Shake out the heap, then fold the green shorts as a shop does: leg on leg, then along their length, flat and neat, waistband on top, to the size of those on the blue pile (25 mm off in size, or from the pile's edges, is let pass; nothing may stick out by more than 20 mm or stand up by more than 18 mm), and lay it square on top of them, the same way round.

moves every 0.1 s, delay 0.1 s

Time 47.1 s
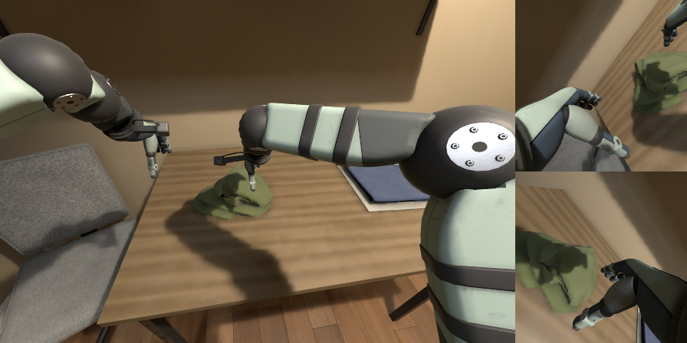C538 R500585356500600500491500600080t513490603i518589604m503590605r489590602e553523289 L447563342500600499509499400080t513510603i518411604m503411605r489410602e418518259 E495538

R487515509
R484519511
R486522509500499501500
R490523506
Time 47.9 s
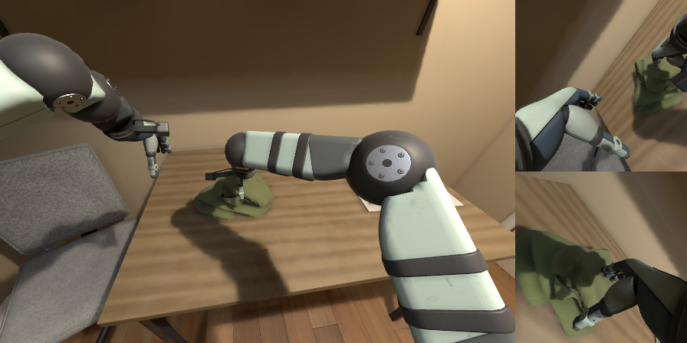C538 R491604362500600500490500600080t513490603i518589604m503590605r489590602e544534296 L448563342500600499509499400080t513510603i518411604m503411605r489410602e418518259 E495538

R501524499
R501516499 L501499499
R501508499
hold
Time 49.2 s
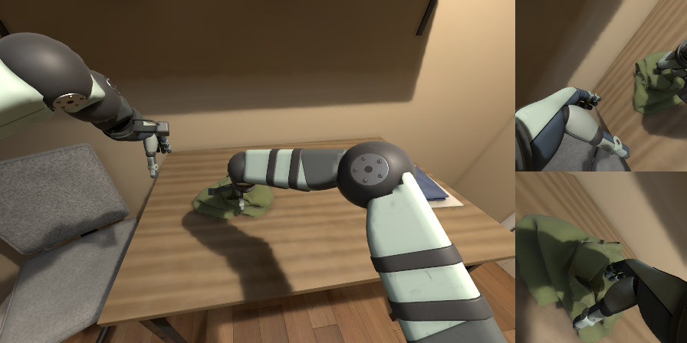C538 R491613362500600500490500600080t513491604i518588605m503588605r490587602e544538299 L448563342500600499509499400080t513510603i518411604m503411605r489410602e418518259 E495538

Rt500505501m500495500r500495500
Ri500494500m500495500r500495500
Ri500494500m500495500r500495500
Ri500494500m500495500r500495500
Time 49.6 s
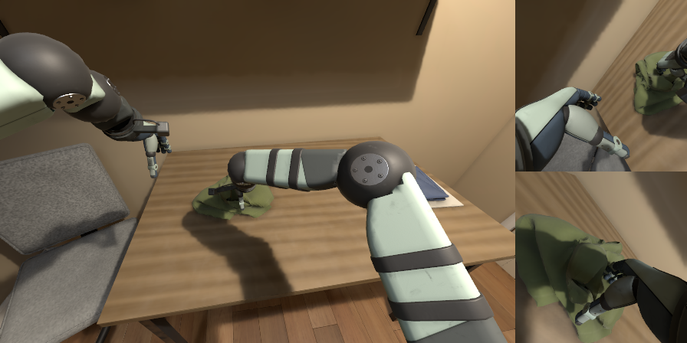C538 R491613362500600500491500600072t513496605i517579605m503581605r490581602e544538299 L448563342500600499509499400080t513510603i518411604m503411605r489410602e418518259 E495538

Rt500501500i500494500m500495500r500495500
Rt500502499i500494500m500495500r500495500
Rt500502499i500494500m500495500r500495500
Rt500503499i500494500m500495500r500495500
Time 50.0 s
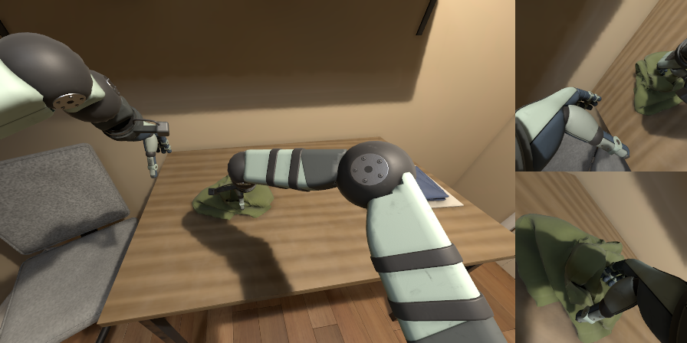C538 R491613362500600500490500600062t513499605i517572605m504575605r490575602e544538299 L448563342500600499509499400080t513510603i518411604m503411605r489410602e418518259 E495538

Rt500505500i500494500m500495500r500495500
Rt500506500i500494500m500495500r500495500
Rt500506500i500495500m500495500r500495500
Rt500505500i500495500m500495500r500495500
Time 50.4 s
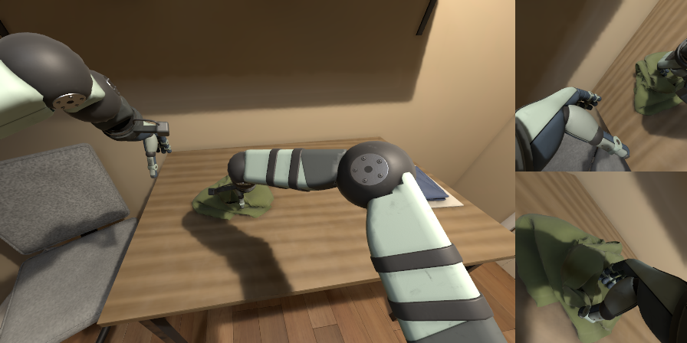C538 R491613362500600500490500600050t513505604i517566605m504569605r490568602e544538299 L448563342500600499509499400080t513510603i518411604m503411605r489410602e418518259 E495538

Rt500505500i500495500m500495500r500495500
Rt500506500m500495500r500495500
Rt500505500i501496500m500495500r500495500
Rt500505500i501496500m500495500r500495500
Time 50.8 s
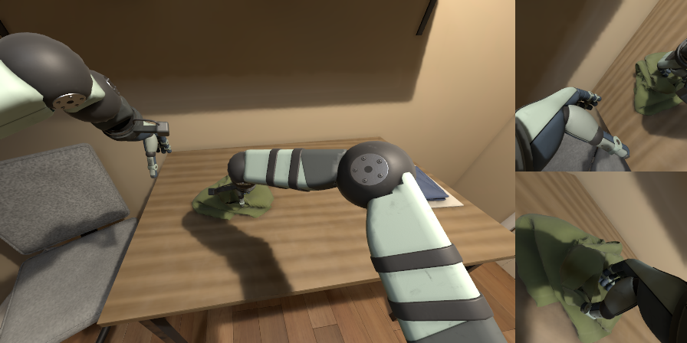C538 R491613362500600500490500600039t513511604i517562605m504563605r490562602e544538299 L448563342500600499509499400080t513510603i518411604m503411605r489410602e418518259 E495538

Rt500505500i500496500m500495500r500495500
Rt500505500i500495500m500495500r500495500
Rt500505500i500495500m500495500r500495500
Rt500505500i500495500m500495500r500495500
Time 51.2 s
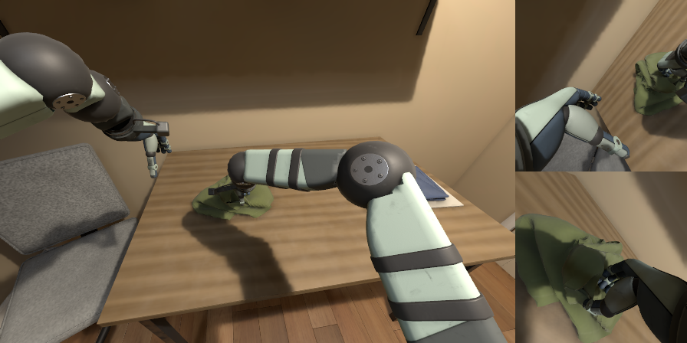C538 R491613362500600500490500600028t513516604i518557605m504557605r490556602e544538299 L448563342500600499509499400080t513510603i518411604m503411605r489410602e418518259 E495538

Rt500505500i500495500m500495500r500495500
Rt500505500i500495500m500495500r500495500
Rt500505500i500495500m500495500r500495500
Rt500505500i500494500m500495500r500495500
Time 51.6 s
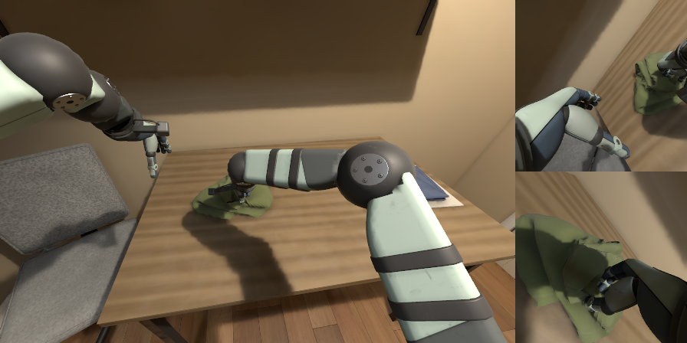C538 R491613362500600500490500600017t513521605i518552606m504551605r490550602e544538299 L448563342500600499509499400080t513510603i518411604m503411605r489410602e418518259 E495538

Rt500505500i500494500m500495500r500495500
Rt500506500i500493500m500495500r500495500
Rt500506500i500493499m500495500r500495500
Rt500506500i500492498m500495500r500494500
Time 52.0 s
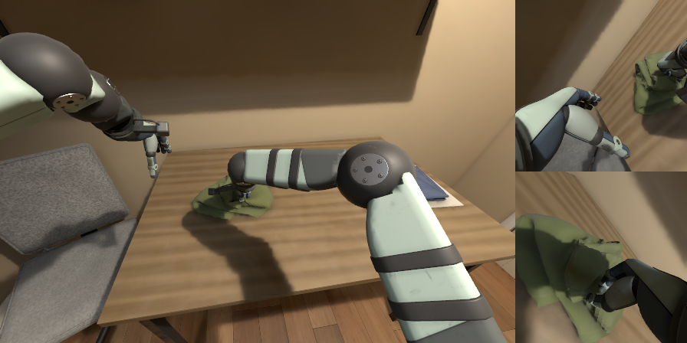C538 R491613362500600500490500600007t513526605i518546606m504545606r490544602e544538299 L448563342500600499509499400080t513510603i518411604m503411605r489410602e418518259 E495538

Rt500507500i500492498m500494500r500494500
Rt499508499m500494499
Rt500506499i499497499m500499499
Rt501519494i498490496m500495497
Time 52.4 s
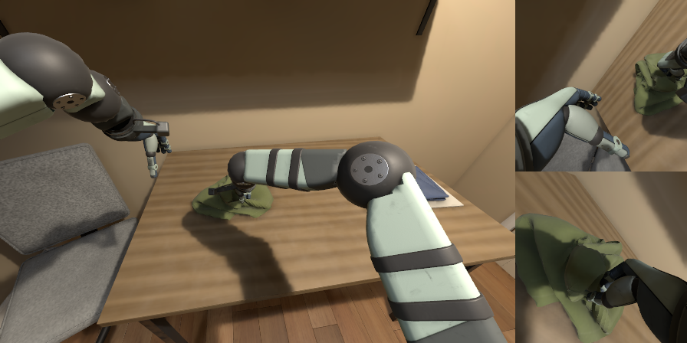C538 R491613362500600500490500600002t513527606i518543606m503541606r490538603e544538299 L448563342500600499509499400080t513510603i518411604m503411605r489410602e418518259 E495538

Rt503531487i498484492m501492495
Rt504538480i497479489m501489494
Ri498479489
Rt504536481
hold
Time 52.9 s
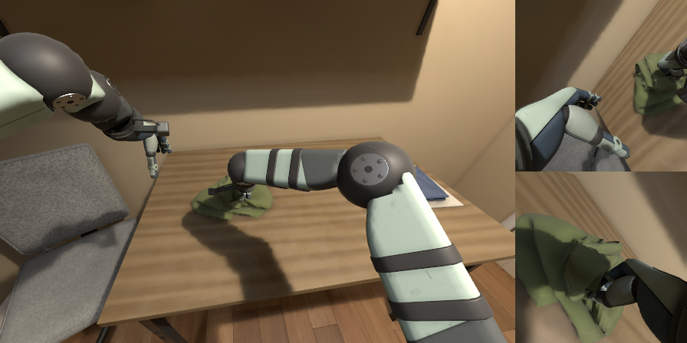C538 R491613362500600500490500600000t513529606i518543606m504540606r490538603e544538299 L448563342500600499509499400080t513510603i518411604m503411605r489410602e418518259 E495538

hold
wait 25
R501491499
R501482499
R501472499
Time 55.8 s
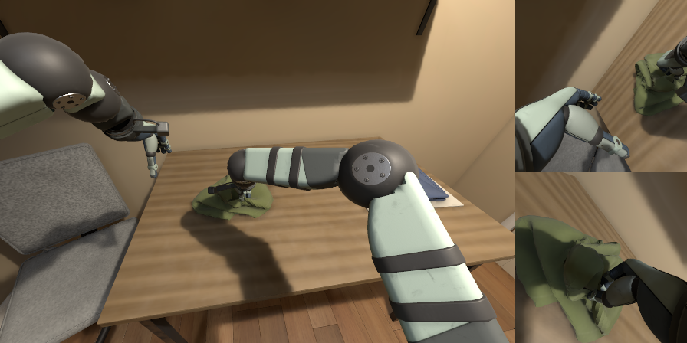C538 R491610362500600500490500600000t513529606i518543606m504540606r490538603e544536297 L448563342500600499509499400080t513510603i518411604m503411605r489410602e418518259 E495538

R500464499
R500460499
R501461499
R502462500
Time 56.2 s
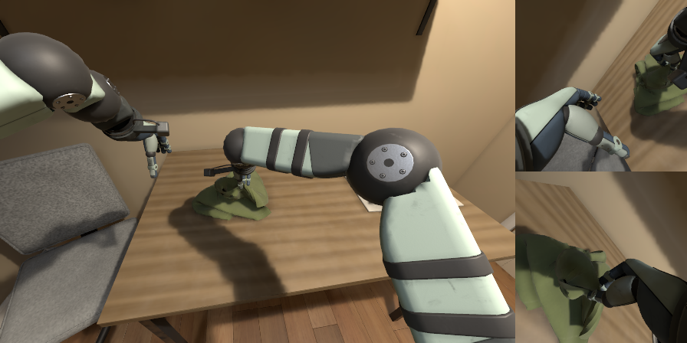C538 R491594362500600500490500600000t513529605i518543606m504540606r490538603e544529292 L448563342500600499509499400080t513510603i518411604m503411605r489410602e418518259 E495538

R502462499
R504462499
R505462499
R508462499
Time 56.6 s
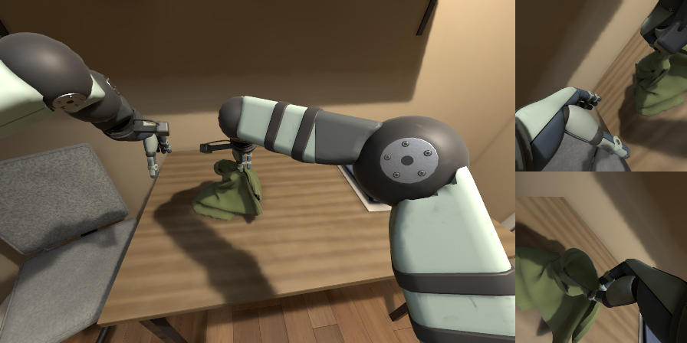C538 R492577362500600500490500600000t513529605i518543606m504540606r490538603e542524287 L448563342500600499509499400080t513510603i518411604m503411605r489410602e418518259 E495538

R510463499
R511463499
R513462499
R515463499500501500500
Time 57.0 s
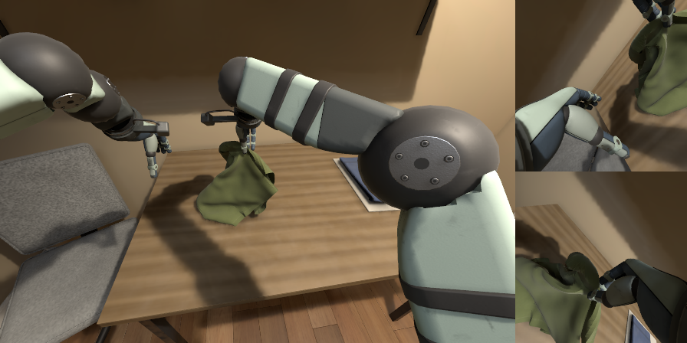C538 R497561362500600500490500600000t513529605i518543606m504540606r490538603e540521282 L448563342500600499509499400080t513510603i518411604m503411605r489410602e418518259 E495538

R516464500e487502496
R517463500e485504498
R517464499
R514471498
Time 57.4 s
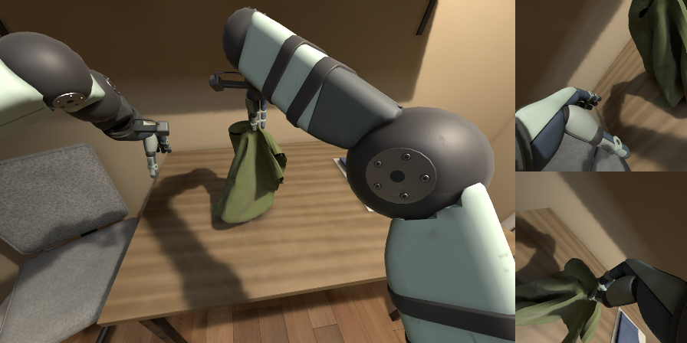C538 R503546363500600500491500600000t513529605i518543606m504540606r490538603e535521280 L448563342500600499509499400080t513510603i518411604m503411605r489410602e418518259 E495538

R511479498
R507489498
hold
hold
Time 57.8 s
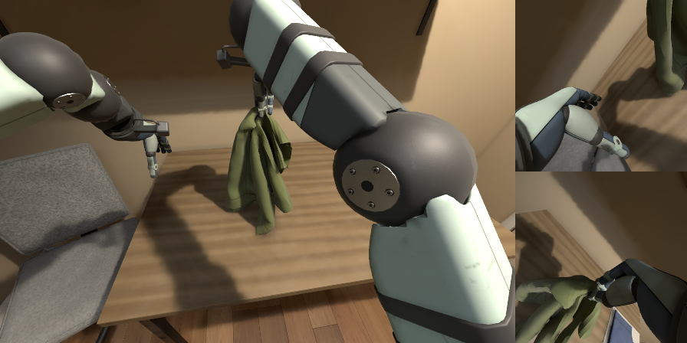C538 R506540363500600500491500600000t513529605i518543606m504540606r490538603e533521280 L448563342500600499509499400080t513510603i518411604m503411605r489410602e418518259 E495538

hold
hold
hold
R502500498
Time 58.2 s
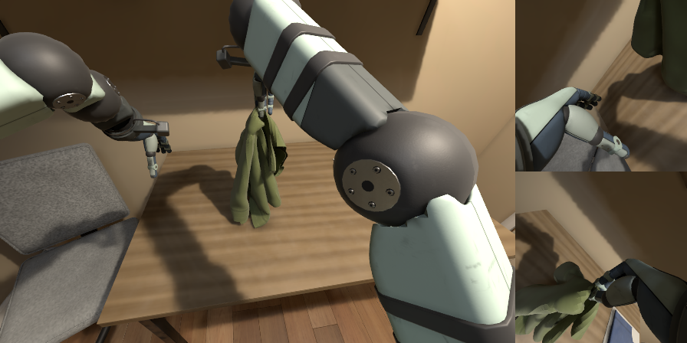C538 R506540363500600500491500600000t513529605i518543606m504540606r490538603e534521280 L448563342500600499509499400080t513510603i518411604m503411605r489410602e418518259 E495538

hold
hold
hold
hold
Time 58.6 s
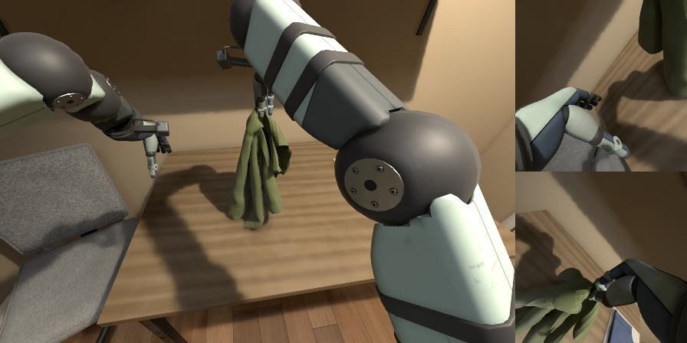C538 R506540363500600500491500600000t513529605i518543606m504540606r490538603e534521280 L448563342500600499509499400080t513510603i518411604m503411605r489410602e418518259 E495538

hold
hold
hold
hold
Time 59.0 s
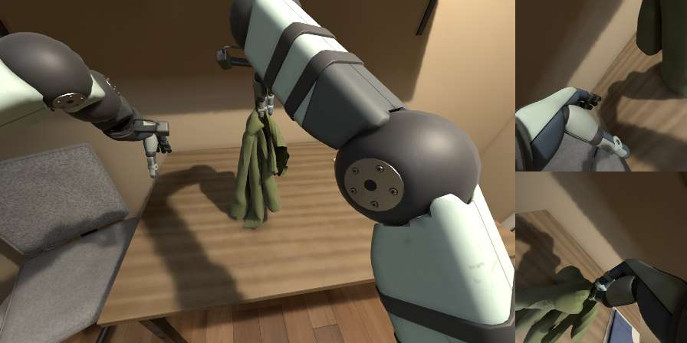C538 R506540363500600500491500600000t513529605i518543606m504540606r490538603e534521280 L448563342500600499509499400080t513510603i518411604m503411605r489410602e418518259 E495538

hold
hold
hold
hold
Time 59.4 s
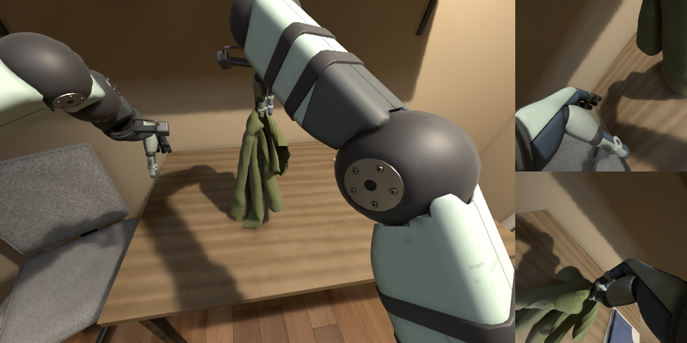C538 R506540363500600500491500600000t513529605i518543606m504540606r490538603e534521280 L448563342500600499509499400080t513510603i518411604m503411605r489410602e418518259 E495538

hold
hold
hold
hold
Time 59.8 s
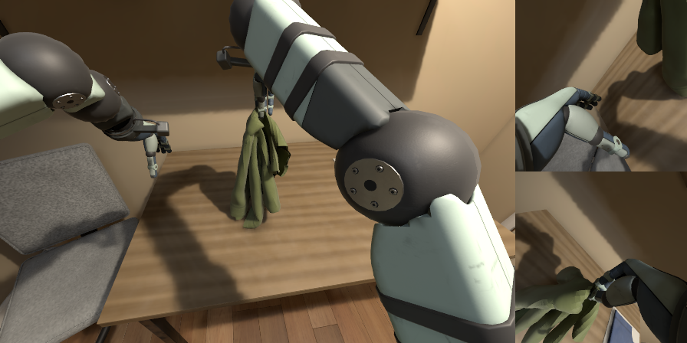C538 R506540363500600500491500600000t513529605i518543606m504540606r490538603e534521280 L448563342500600499509499400080t513510603i518411604m503411605r489410602e418518259 E495538

hold
hold
hold
hold
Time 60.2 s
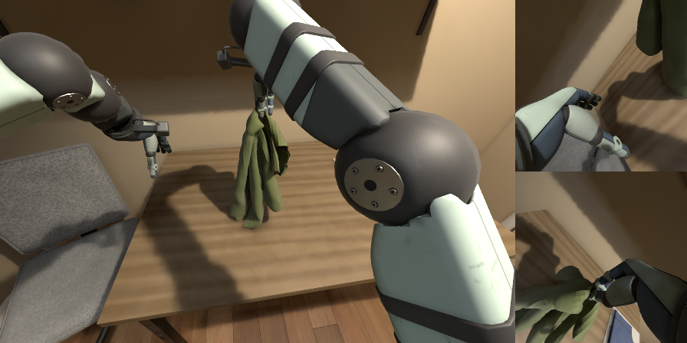C538 R506540363500600500491500600000t513529605i518543606m504540606r490538603e534521280 L448563342500600499509499400080t513510603i518411604m503411605r489410602e418518259 E495538

hold
hold
hold
hold
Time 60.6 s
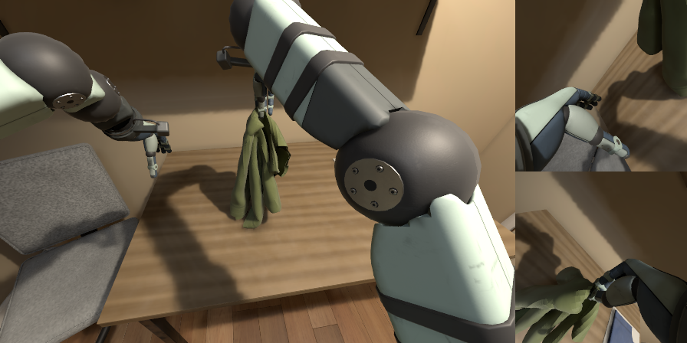C538 R506540363500600500491500600000t513529605i518543606m504540606r490538603e534521280 L448563342500600499509499400080t513510603i518411604m503411605r489410602e418518259 E495538

hold
hold
hold
hold
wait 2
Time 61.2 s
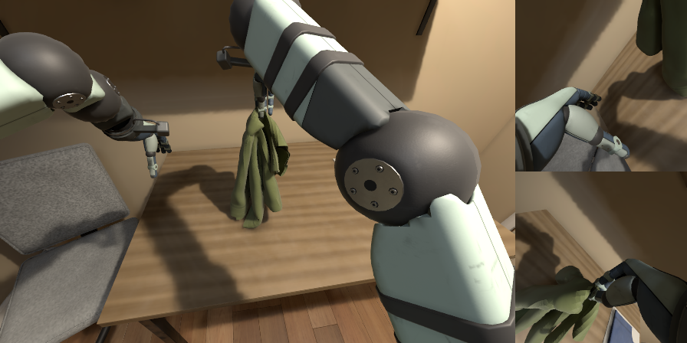C538 R506540363500600500491500600000t513529605i518543606m504540606r490538603e534521280 L448563342500600499509499400080t513510603i518411604m503411605r489410602e418518259 E495538

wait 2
R501498498 L501498499
R501495498e498498502 L501495499e501497502
R502491498e499493502 L501491498e501492502
R502485498e500487502 L501486498e501486502
R502480498e499483501 L501481499e501482502
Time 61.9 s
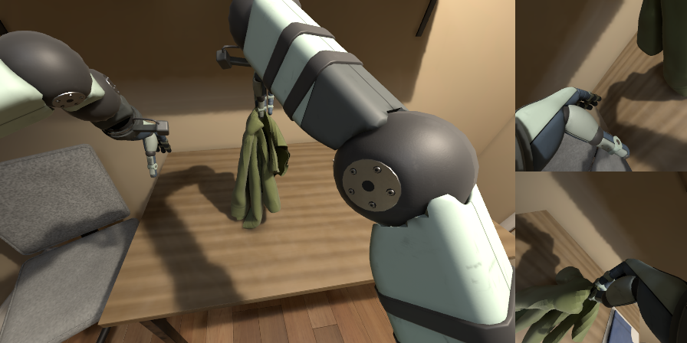C538 R506540363500600500491500600000t513529605i518543606m504540606r490538603e534520280 L448563342500600499509499400080t513510603i518411604m503411605r489410602e419517259 E495538

R501476498e497482502 L501476499e502479502
R501473498e495484503 L501473499e504478501
R501476498e497483502 L501475499e503479502
R501479498e499482502 L502479498e501481502
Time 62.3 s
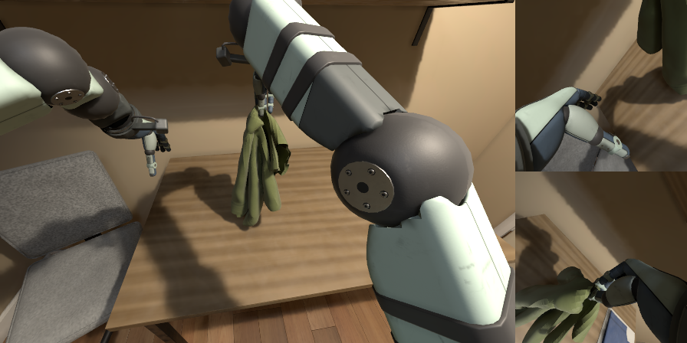C538 R506539363500600500491500600000t513529605i518543606m504540606r490538603e533521280 L447561342500600499509499400080t513510603i518411604m503411605r489410602e419517259 E495538

R502479498e499482502 L501480498e501481502
R502479498e499482502 L501479499e501480502
R501480498e500481502 L501480499e501480502
R501479498e499481501 L501479499e501480502
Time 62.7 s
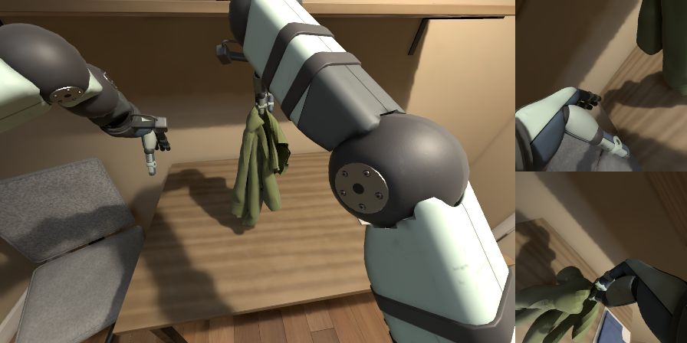C538 R506539363500600500491500600000t513529605i518543606m504540606r490538603e533521280 L447561342500600499509499400080t513510603i518411604m503411605r489410602e419517259 E495538

R502479498e500481501 L501479499e501481502
R502479498e499482502 L502479498e501481502
R502480498e499482502 L502480498e501481502
R501480498e499482502 L501480499e501481502
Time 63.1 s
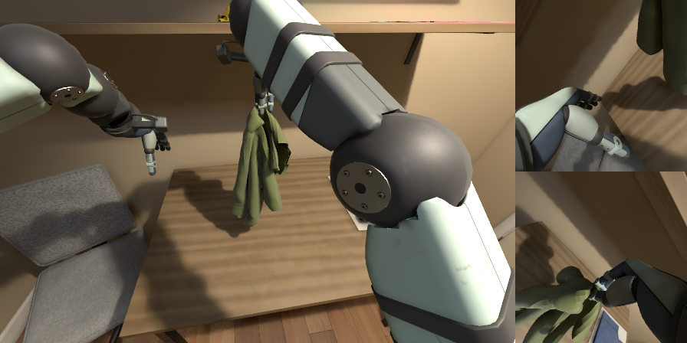C538 R506539363500600500491500600000t513529605i518543606m504540606r490538603e533521280 L448561342500600499509499400080t513510603i518411604m503411605r489410602e419517259 E495538

R501479498e499482502 L501479499e501481502
R501478498e498482502 L501478499e501480502
R502479498e499482502 L501479498e501480502
R502479498e499482502 L501479498e501481502
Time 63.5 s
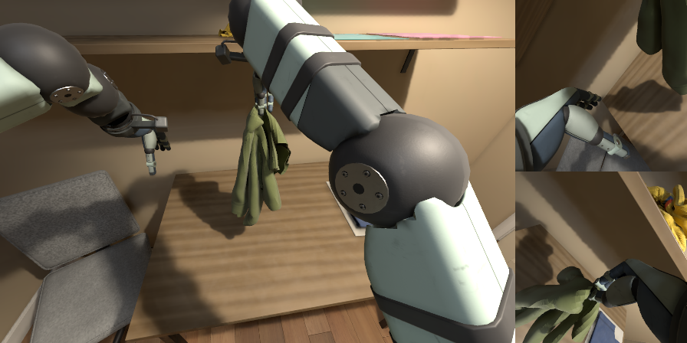C538 R506539363500600500491500600000t513529605i518543606m504540606r490538603e533521280 L448561342500600499509499400080t513510603i518411604m503411605r489410602e419517259 E495538

R502480498e500481501 L501480498e500481502
R502480498e500481501 L501481499e501481502
R502480498e499483502 L501480499e501481502
R502480497e499482502 L502480499e501481503
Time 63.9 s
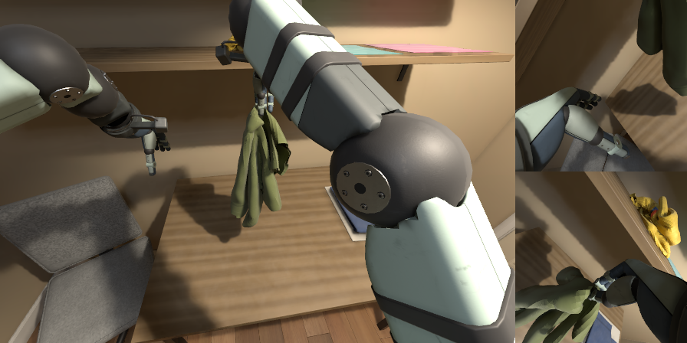C538 R506539363500600500491500600000t513529605i518543606m504540606r490538603e533520280 L447561342500600499509499400080t513510603i518411604m503411605r489410602e419517259 E495538

R502483497e501480501 L502483498e499481503
R502488498e503482501 L501488498e498485503
R502494498e502491502 L501493498e499492503
hold
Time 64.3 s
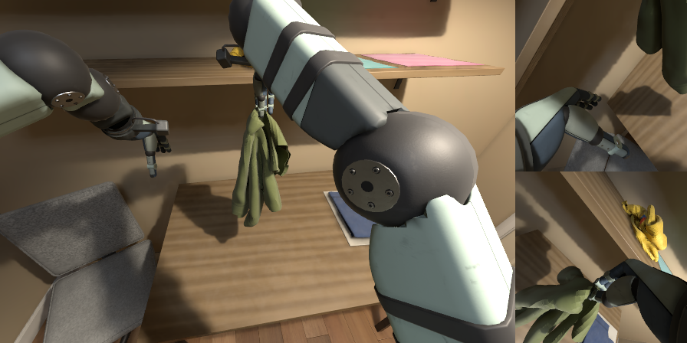C538 R506541363500600500491500600000t513529605i518543606m504540606r490538603e534521280 L447563342500600499509499400080t513510603i518411604m503411605r489410602e418518259 E495538

R501499498500500500500
hold
hold
hold
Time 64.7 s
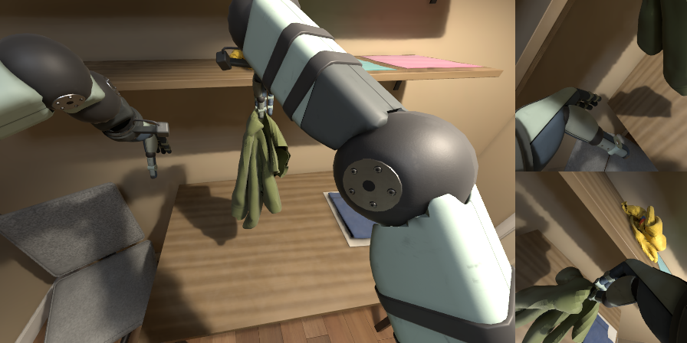C538 R506541363500600500491500600000t513529605i518543606m504540606r490538603e534521280 L448563342500600499509499400080t513510603i518411604m503411605r489410602e418518259 E495538

hold
hold
hold
hold
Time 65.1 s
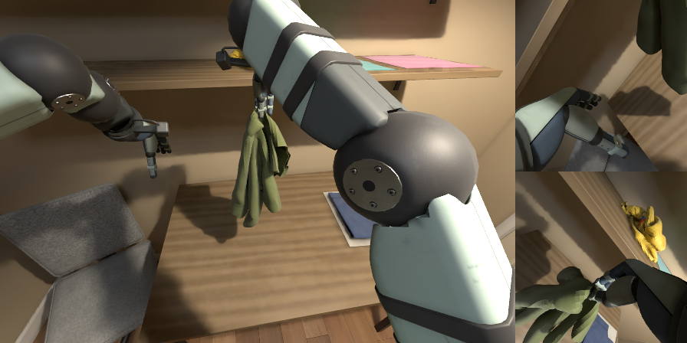C538 R506540363500600500491500600000t513529605i518543606m504540606r490538603e534521280 L448563342500600499509499400080t513510603i518411604m503411605r489410602e418518259 E495538

L501499499
hold
hold
hold
hold
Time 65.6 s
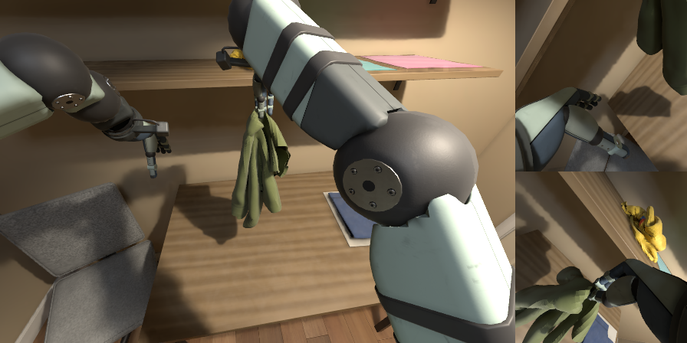C538 R506540363500600500491500600000t513529605i518543606m504540606r490538603e534521280 L447563342500600499509499400080t513510603i518411604m503411605r489410602e418518259 E495538

hold
hold
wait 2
B493500500
B479500500
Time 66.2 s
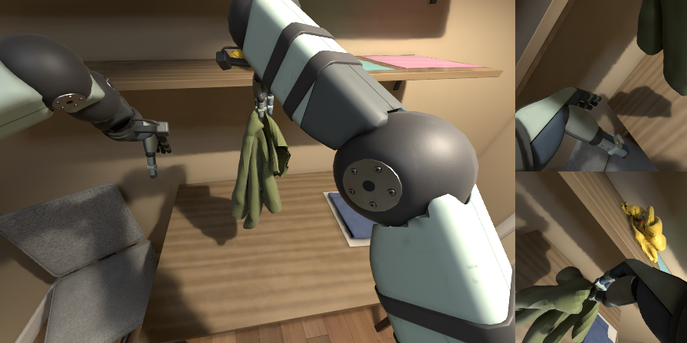C538 R506541362500600500491500600000t513529605i518543606m504540606r490538603e534521279 L448563342500600499509499400080t513510603i518411604m503411605r489410602e418518258 E495538

B464500500
B454500500
B450500500
B453500500
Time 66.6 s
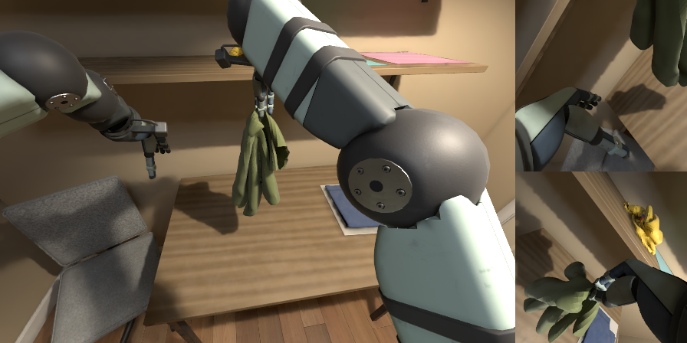C538 R506539362500600500491500600000t513529605i518543606m504540606r490538603e534520279 L448562341500600499509499400080t513510603i518411604m503411605r489410602e418518258 E495538

B463500500
B479500500
hold
hold
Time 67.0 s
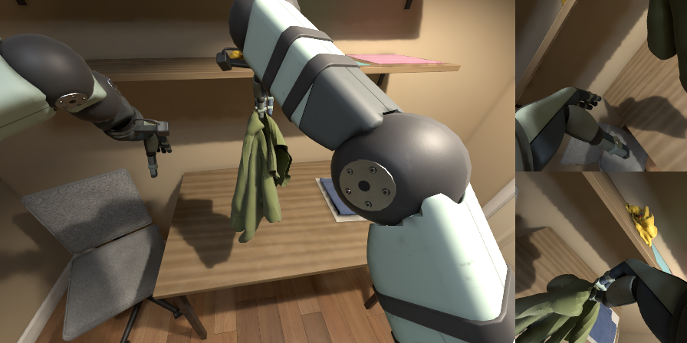C537 R506540364500600500491500600000t513529605i518543606m504540606r490538603e533522283 L447563343500600499509499400080t513510603i518411604m503411605r489410602e418519262 E495538

hold
hold
hold
hold
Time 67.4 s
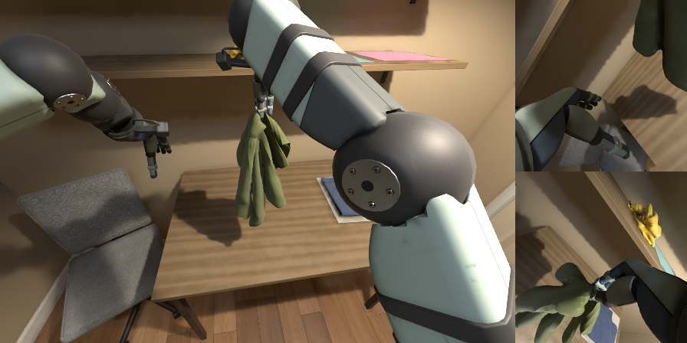C538 R506540362500600500491500600000t513529605i518543606m504540606r490538603e534521279 L448563342500600499509499400080t513510603i518411604m503411605r489410602e418518258 E495538

hold
hold
hold
hold
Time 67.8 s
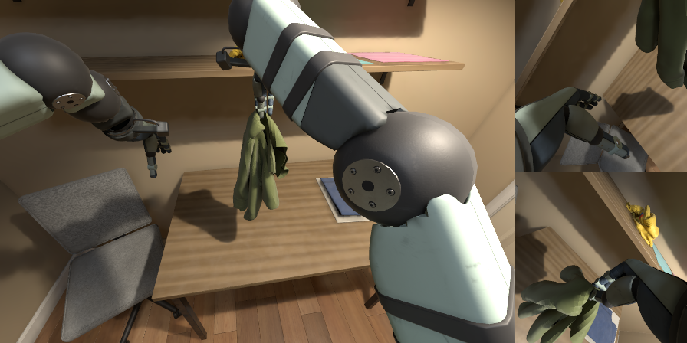C538 R506541363500600500491500600000t513530605i518543606m504540606r490538603e534521280 L447563342500600499509499400080t513510603i518411604m503411605r489410602e418519259 E495538

hold
hold
hold
hold
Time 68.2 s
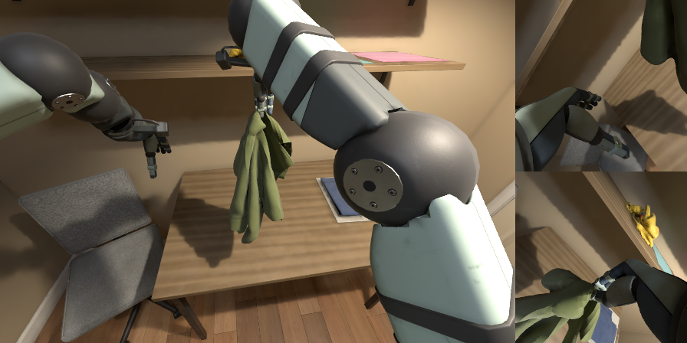C538 R506540363500600500491500600000t513529605i518543606m504540606r490538603e534521280 L447563342500600499509499400080t513510603i518411604m503411605r489410602e418518259 E495538

hold
hold
hold
hold
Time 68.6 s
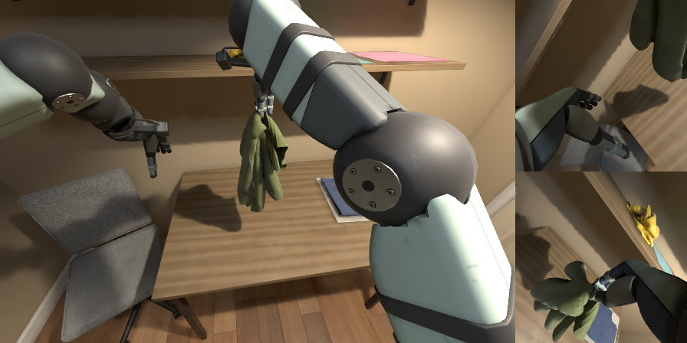C538 R506541363500600500491500600000t513529605i518543606m504540606r490538603e534521279 L447563342500600499509499400080t513510603i518411604m503411605r489410602e418518259 E495538

hold
hold
hold
hold
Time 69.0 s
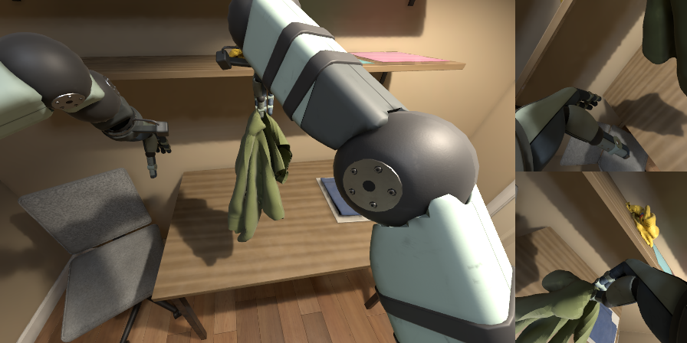C538 R506540363500600500491500600000t513529605i518543606m504540606r490538603e534521280 L447563342500600499509499400080t513510603i518411604m503411605r489410602e418518259 E495538

hold
hold
hold
hold
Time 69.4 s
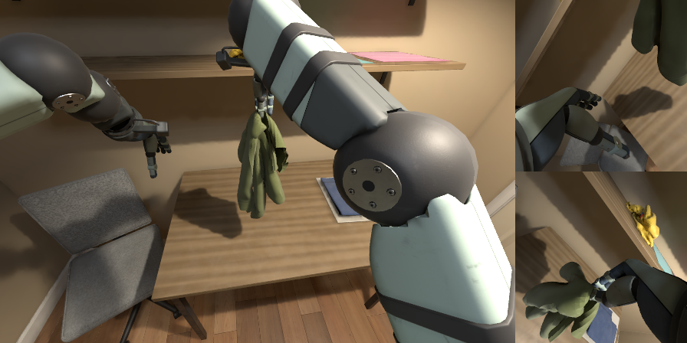C538 R506540363500600500491500600000t513529605i518543606m504540606r490538603e534521280 L447563342500600499509499400080t513510603i518411604m503411605r489410602e418518259 E495538

hold
hold
hold
hold
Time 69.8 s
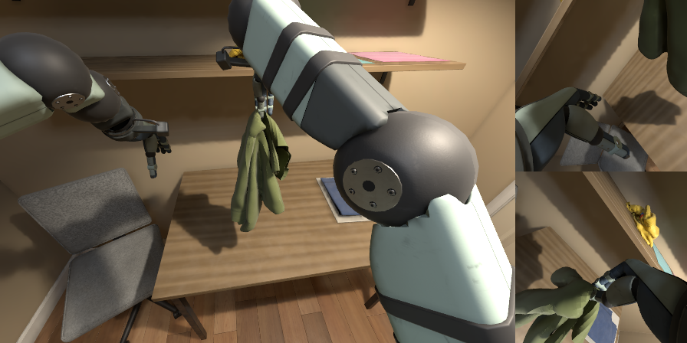C538 R506540363500600500491500600000t513529605i518543606m504540606r490538603e534521280 L447563342500600499509499400080t513510603i518411604m503411605r489410602e418518259 E495538

hold
hold
hold
hold
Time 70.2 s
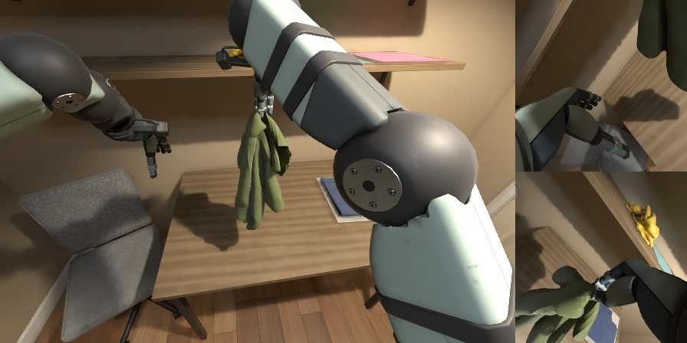C538 R506540363500600500491500600000t513529605i518543606m504540606r490538603e534521280 L447563342500600499509499400080t513510603i518411604m503411605r489410602e418518259 E495538

hold
hold
hold
hold
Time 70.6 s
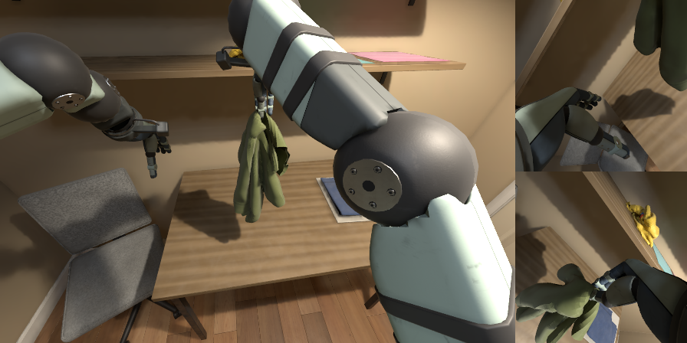C538 R506540363500600500491500600000t513529605i518543606m504540606r490538603e534521280 L447563342500600499509499400080t513510603i518411604m503411605r489410602e418518259 E495538

hold
hold
hold
hold
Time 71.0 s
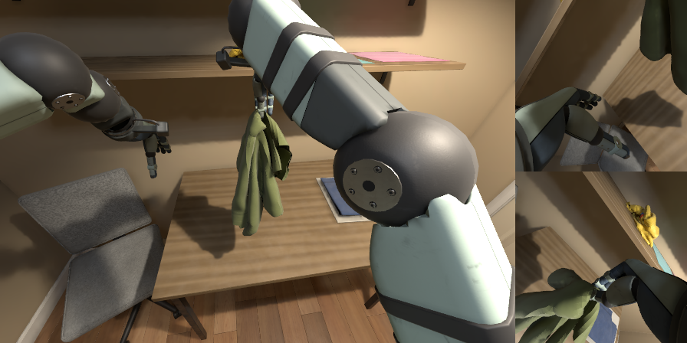C538 R506540363500600500491500600000t513529605i518543606m504540606r490538603e534521280 L447563342500600499509499400080t513510603i518411604m503411605r489410602e418518259 E495538

hold
hold
hold
hold
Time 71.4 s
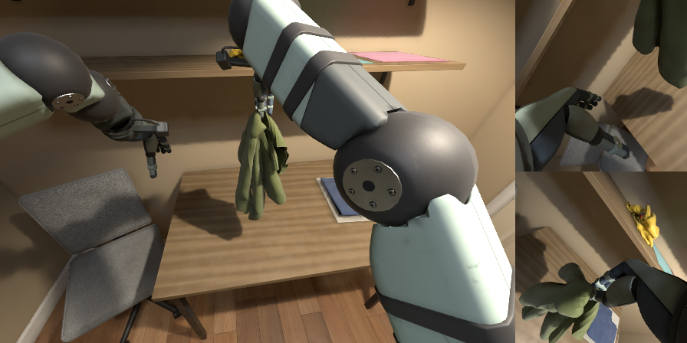C538 R506540363500600500491500600000t513529605i518543606m504540606r490538603e534521280 L447563342500600499509499400080t513510603i518411604m503411605r489410602e418518259 E495538

hold
hold
hold
hold
